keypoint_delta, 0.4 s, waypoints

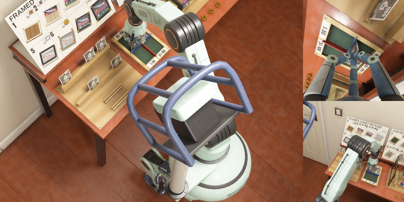R 89 1598 858, 5 100 -5, -75 6 66, 0, tips 0 -8 146, 6 4 146, -6 4 146. Base. Camera 1675, 9 94 34, 99 -10 0

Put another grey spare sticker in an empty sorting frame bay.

R499502497502501503501501503t500506497i492495495m508495495 B500500500
